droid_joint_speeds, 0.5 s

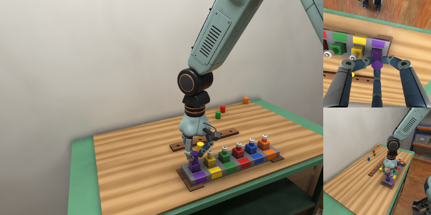R joints -22 22 124 -4 30 -46, 371 148 956, 1 0 -100, 32 95 1, 20, tips 0 -18 145, 16 9 146, -16 9 146. Torso joints 316. Base. Camera -115 401 1376, 87 -27 -42, -33 -94 -6

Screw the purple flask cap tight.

[0.00, 0.00, 0.00, -0.01, 0.00, 2.11, 0.96, 0.000, 0.000, 0.000, 0.000, 0.000, 0.000, 0.000, 0.000, 0.000, 0.000, 0.000, 0.000, 0.000]
